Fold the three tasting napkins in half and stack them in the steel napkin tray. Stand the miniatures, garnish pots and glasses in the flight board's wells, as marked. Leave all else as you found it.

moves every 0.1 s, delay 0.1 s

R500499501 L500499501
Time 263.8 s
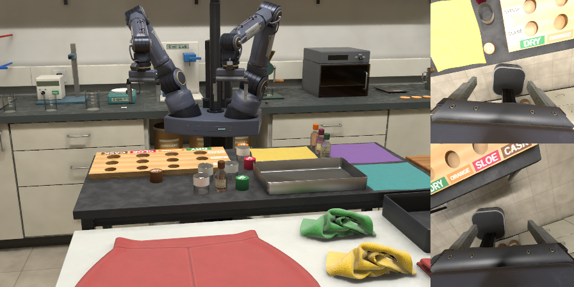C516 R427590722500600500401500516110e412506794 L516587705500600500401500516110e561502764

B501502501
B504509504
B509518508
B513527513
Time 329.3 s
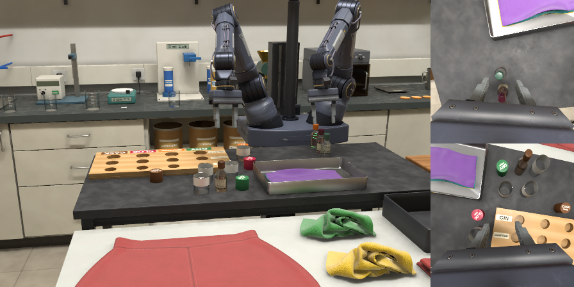C516 R507598642502596473405493469055e512505727 L605603674505598480400506506058e639499738

R475496511502513496500 L504502527502488504500
R475497510502510497500 L503502523501490504503
R477498510502508497500 L502502517501492503500
R479498510501505498500 L502503511501494502500
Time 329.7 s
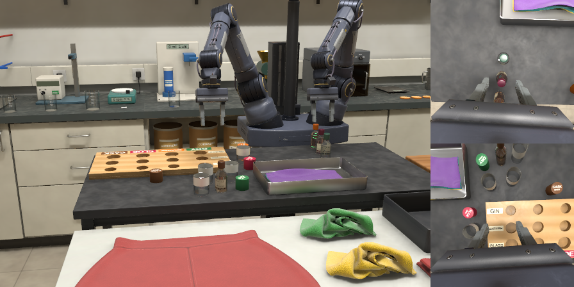C516 R496597646503597476401499485059e510505728 L606604684502598482401500490061e643498744

R481498510500503499500 L502511507
R484499510 L501520503
R485499509 L501531501
R487499508 L500537501
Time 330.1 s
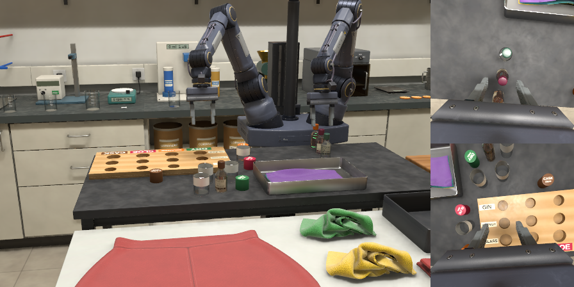C516 R488597650504597476401500487059e510505730 L606612685502598483401500487061e638499740

R490499506 L501533502
R494499504 L501524501
R497499503 L501519501
R498499503 L501515501
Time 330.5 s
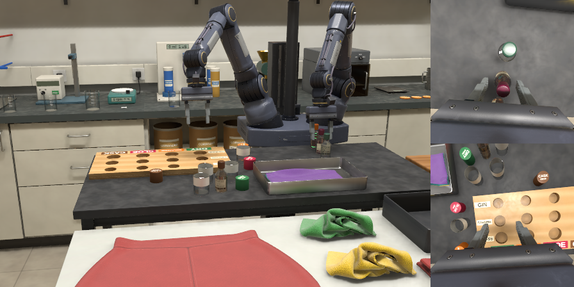C516 R485597651503597476401500487059e509505730 L606624685502598483401500487061e630502732

L501512501
R500499502 L501507501
L501503501
hold
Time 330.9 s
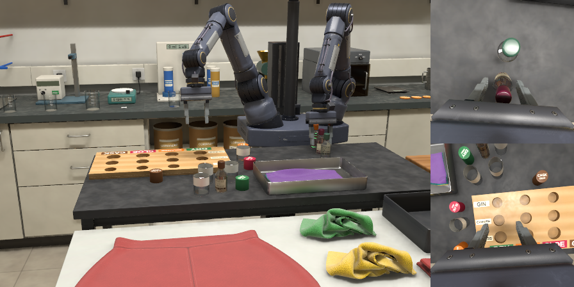C516 R484597652503597476401500487059e509505731 L606628685502598483401500487061e628504730

hold
L500500501500500500496
hold
hold
L500499501
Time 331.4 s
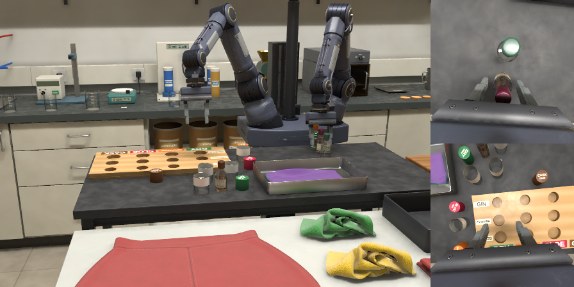C516 R484597652503597476401500487059e509505731 L606628685502598483401500487057e628504730

L500499501500500500496
hold
L501500501500500500496
hold
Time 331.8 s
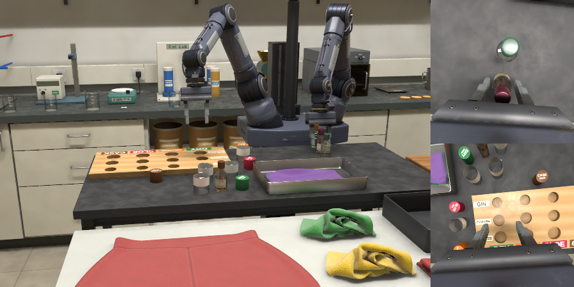C516 R484597652503597476401500487059e509505731 L606628685502598483401500487049e627504730

L501499501500500500496
hold
L501499501500500500496
hold
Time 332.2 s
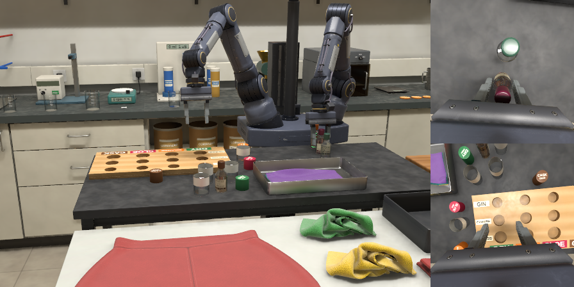C516 R484597652503597476401500487059e509505731 L606628685502599483401500487041e628504730

L500500501499500501496
hold
L500500501500500500496
hold
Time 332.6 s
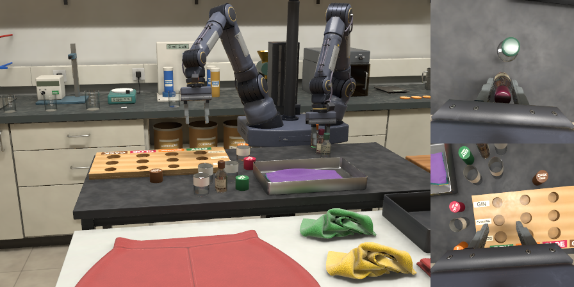C516 R484597652503597476401500487059e509505731 L606628685502598483401500487039e627504730

hold
L501491501
L500481502
L500475502
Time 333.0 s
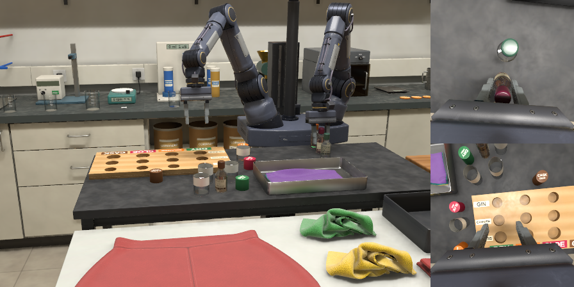C516 R484597652503597476401500487059e509505731 L606624685502598483401500487038e630502732

L499474501
L494475499
L488478498
L481480496
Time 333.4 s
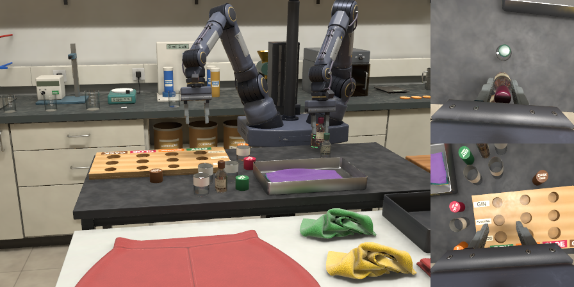C516 R484597652503597476401500487059e509505731 L603614685502598483401500487038e635500738

L478481495
L480485495
L485490497
L492495499
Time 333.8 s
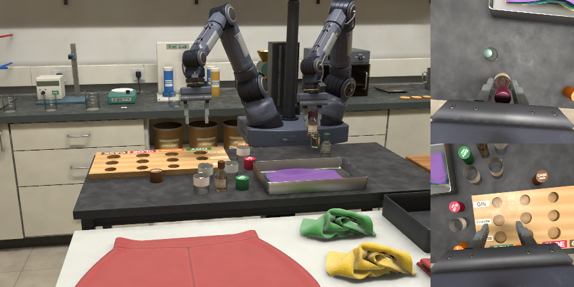C516 R484597652503597476401500487059e509505731 L594608683502599483401500487038e632500738

hold
L501499501
hold
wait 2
B500498500
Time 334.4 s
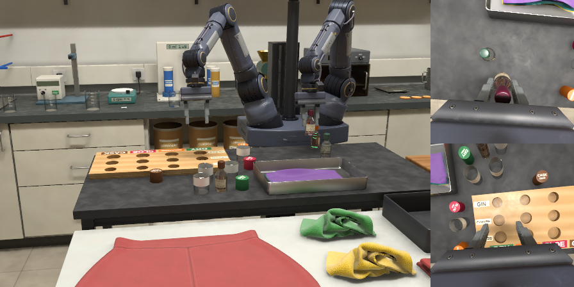C516 R484597652503597476401500487059e509505731 L594608683502598483401500487038e632500738

B500491500
B500482500
B500472500
B500464500
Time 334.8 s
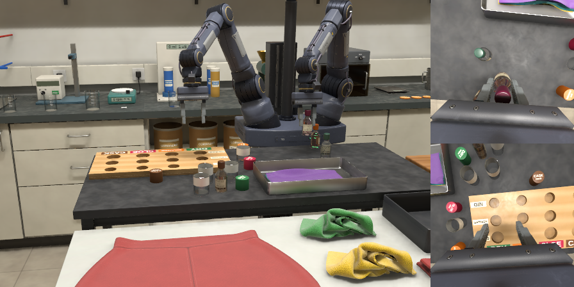C516 R478597651503597476401500487059e502505730 L587608682502598483401500487038e625500737

B500456500
B500448500
B500442500
B501436500
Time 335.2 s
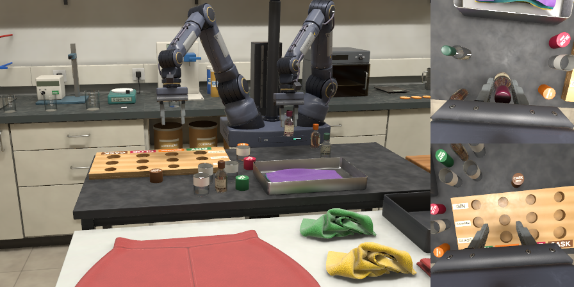C516 R456597648503597476401500487059e481505727 L566608679502598483401500487038e604500734

B501434500
B500430501
B500430500
B500429500
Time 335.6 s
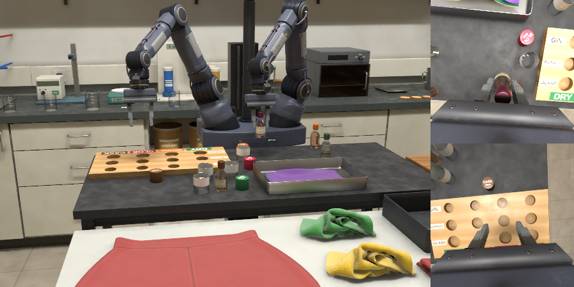C516 R427597643503597476401500487059e452505722 L537608674502598483401500487038e575500730

B500432500
B500434500
B501441500
R502498501 B501446500
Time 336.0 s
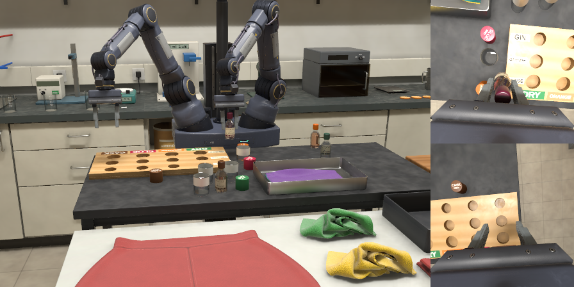C516 R399597639504597476401501487059e425505718 L509608670502598483401500487038e548500726

B500451500
B500460500
B500469500
B500477500
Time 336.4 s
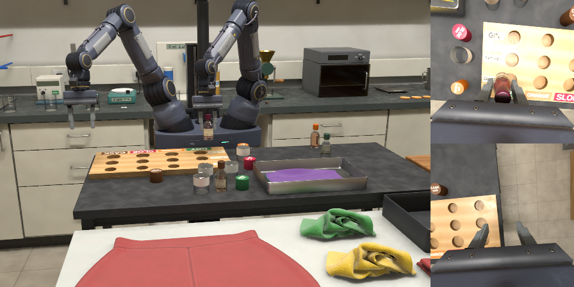C516 R382597637504597476401500487059e407505716 L491608668502598483401500487038e530500724

B500486500
hold
hold
hold
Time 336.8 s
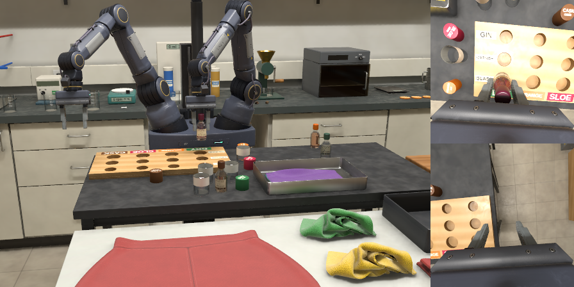C516 R378597636503597476401500487059e403505715 L488608667502598483401500487038e526500723

hold
hold
hold
hold
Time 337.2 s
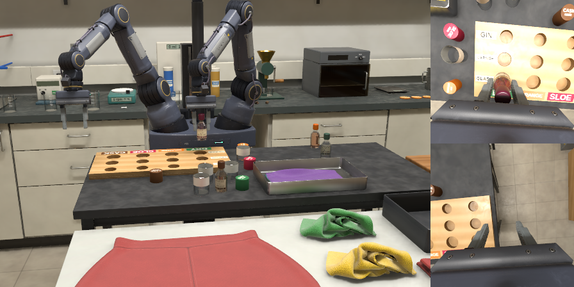C516 R378597636503597476401500487059e403505715 L488608667502598483401500487038e526500723

L490499493
L478500485
L470501480
L466501477
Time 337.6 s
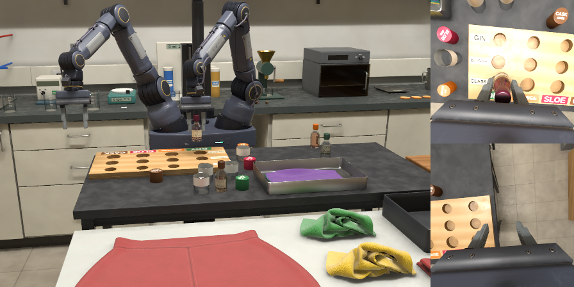C516 R378597636503597476401500487059e403505715 L480608661502599483401500487038e520503718

L463502474
L461503473
L461503473
L460503472
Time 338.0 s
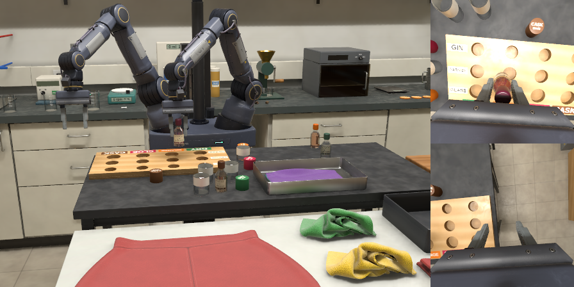C516 R378597636503597476401500487059e404505715 L463609649503599483401500487038e507511709

L462503473
L464504475
L468504477
L473505480
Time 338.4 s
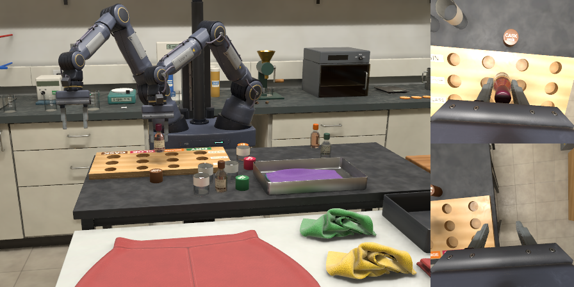C516 R378597636503597476401500487059e404505715 L449611639503599483401500487038e498519702

L479505485
L485505490
L489507492
L491510494
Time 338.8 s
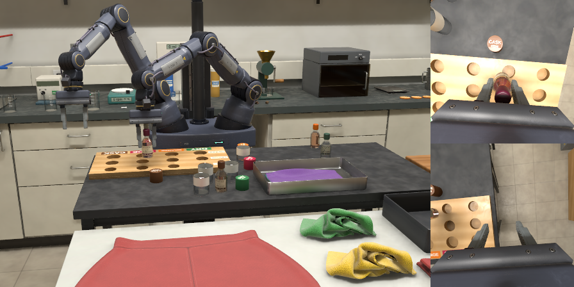C516 R378597636503597476401500487059e404505715 L440614632502599483401500487038e490531696

L492513495
L494512496
L496510497
L498506498
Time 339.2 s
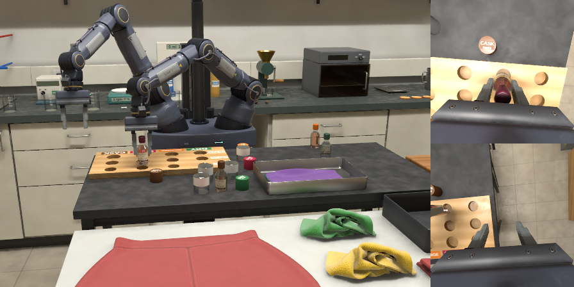C516 R378597636503597476401500487059e404505715 L437620630502599483401500487038e487536694

L500503500
hold
hold
hold
L501499499
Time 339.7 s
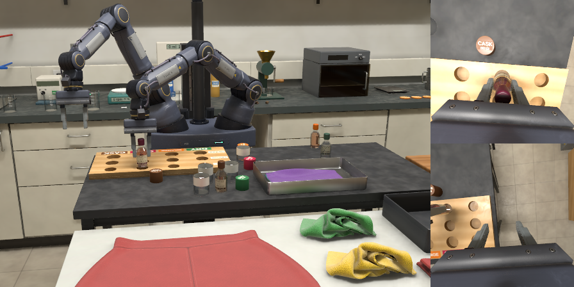C516 R378597636503597476401500487059e404505715 L436621630502598483401500487038e487537693

L501499498
hold
L500500500
L500502501
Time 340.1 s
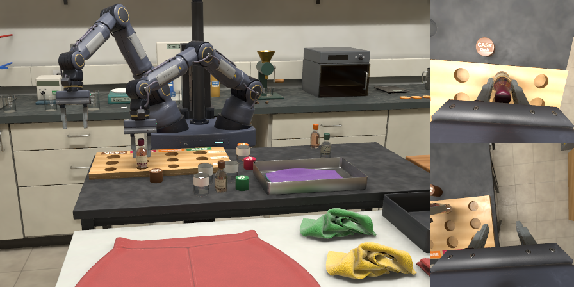C516 R378597636503597476401500487059e404505715 L436621629502599483401500487038e486538693

L501504501
L501505502
L501505502
L501504501
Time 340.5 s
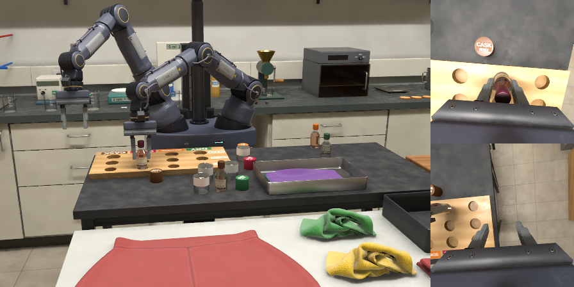C516 R378597636503597476401500487059e404505715 L436624629502599483401500487038e486539692

L501504501
L501503501
hold
L501499501
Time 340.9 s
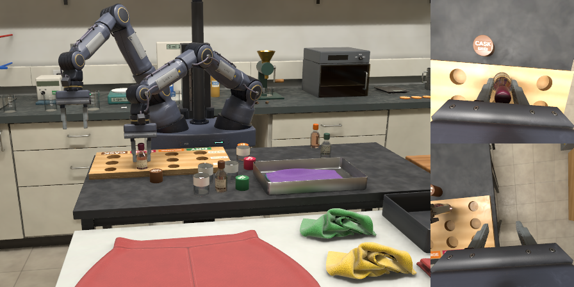C516 R378597636503597476401500487059e404505715 L436625629502598483401500487038e486540692

hold
hold
L501499501500500500521
hold
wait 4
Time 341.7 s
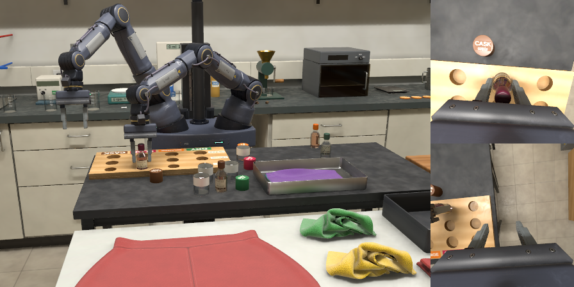C516 R378597636503597476401500487059e404505715 L436626629502599483401500487050e486540692

hold
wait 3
L500492502
L500484504
L500478506
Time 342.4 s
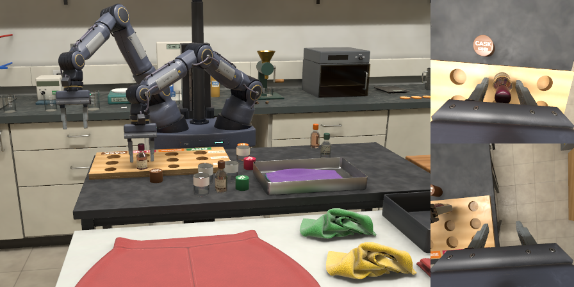C516 R378597636503597476401500487059e404505715 L436623629502599483401500487059e486538693

L501475508
L502474512
L505475517
L512474525
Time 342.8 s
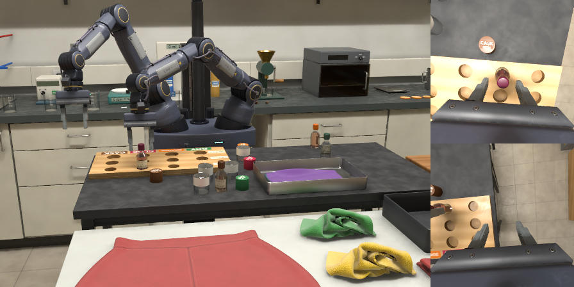C516 R378597636503597476401500487059e404505715 L436613633502598483401500487059e489531697

L519476530
L523482530
L527489526
L529495521
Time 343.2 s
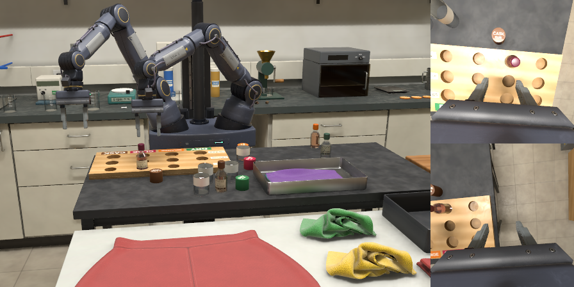C516 R378597636503597476401500487059e404505715 L444605644502598483401500487059e497517706

L531498517
L534498517
L537498517
L539498516
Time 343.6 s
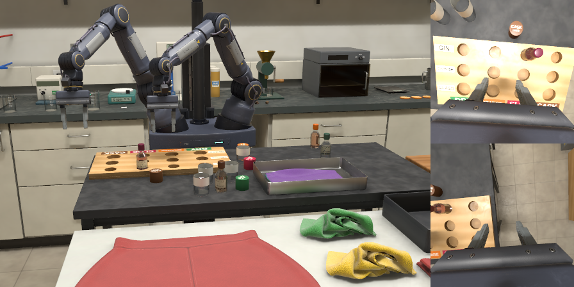C516 R378597636504597476401500487059e404505715 L458604652502598483401500487059e507509712

L541498515
L543498514
L545499514
L547499514
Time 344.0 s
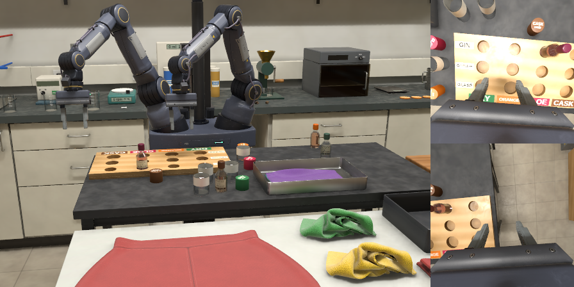C516 R378597636504597476401500487059e403505715 L473604657502598483401500487059e516504716

L547499514
L549499513
L550499514
L550499513
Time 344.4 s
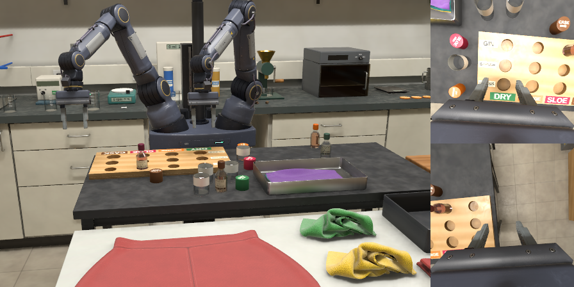C516 R378597636504597476401500487059e403505715 L495603663502598483401500487059e534499725

L550499514
L549499513
L550499513
L551499514
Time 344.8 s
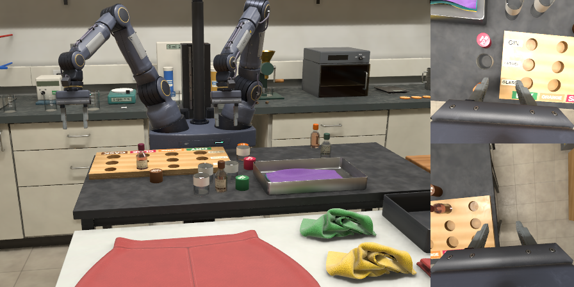C516 R378597636504597476401500487059e403505715 L516603668502598483401500487059e549498733

L550499515
L548500515
L548500515
L546499515
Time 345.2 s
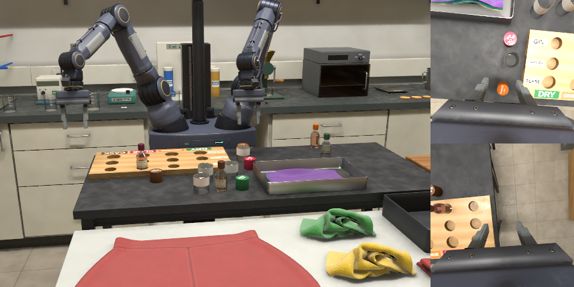C516 R378597636503597476401500487059e403505715 L538603674502598483401499487059e561500745

L546499516
L544499517
L543500518
L545500520
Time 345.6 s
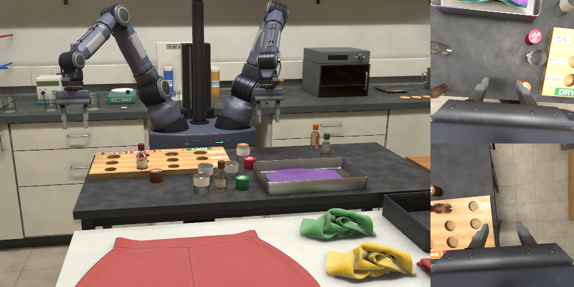C516 R378597636503597476401500487059e403505715 L557603681502598483401499487059e568503757

L547501523e511511531
L548501525e510512530
L548501525e506511527
L547502525e503509523
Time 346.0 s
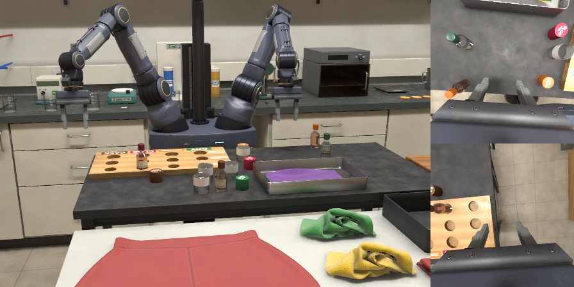C516 R378597636503597476401500487059e403505715 L577604690502598483401499487059e572508770

L546503525
L541503523
L537503521
L529504516
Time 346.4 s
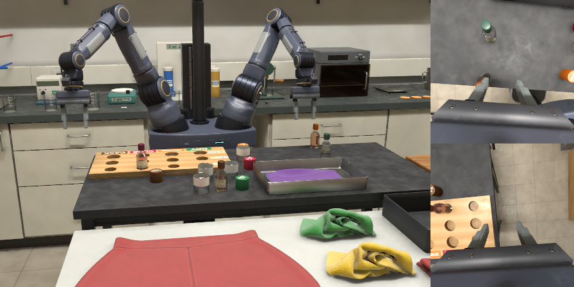C516 R378597636503597476401500487059e403505715 L595605701502598483401499487059e572511777

L523506512
L515512507e505500496
L509518504
L505526503
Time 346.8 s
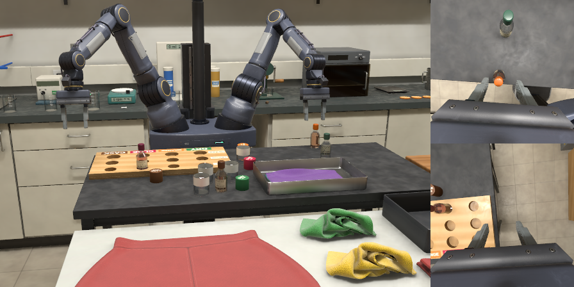C516 R378597636503597476401500487059e403505715 L604609705502598483401500487059e574511775

L503530502
L502528501
L501522501
L500519501
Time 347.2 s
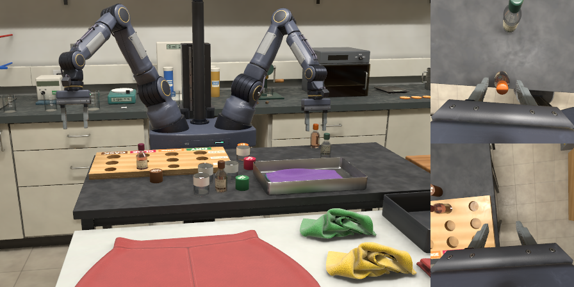C516 R378597636503597476401500487059e403505715 L605621706502599483401500487059e579511768

L500516501
L500512501
L500508501
hold
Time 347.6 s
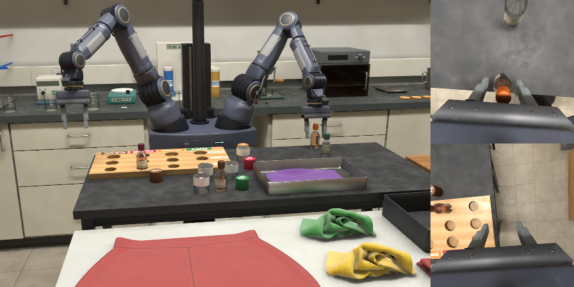C516 R379597636503597476401500487059e403505715 L605628706502598483401500487059e584514767

hold
hold
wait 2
L499500500
hold
